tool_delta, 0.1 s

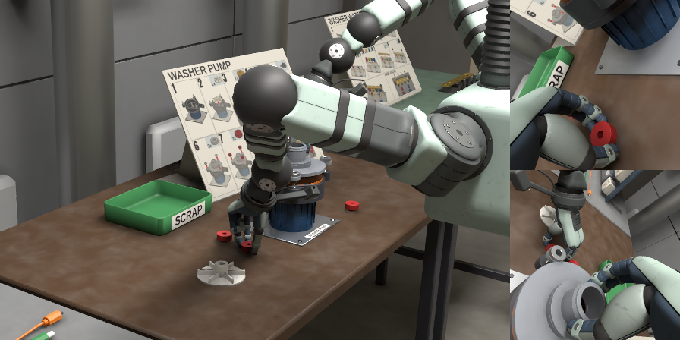R 94 482 1588, 1 100 -1, -87 0 -49, 36, tips 13 14 104, 20 63 105, 5 63 105, -9 36 47. L 11 628 1451, 1 100 0, 48 -1 -88, 23, tips 12 -20 104, 20 -56 105, 5 -57 105, -9 -36 47. Base. Camera 643, 1 32 95, 100 -3 0

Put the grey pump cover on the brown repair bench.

R492487480500500500485t502521495i499489497m500488497r500500500 L500501500500500500499t500500500i500500500m499501500r500500500 B500500500
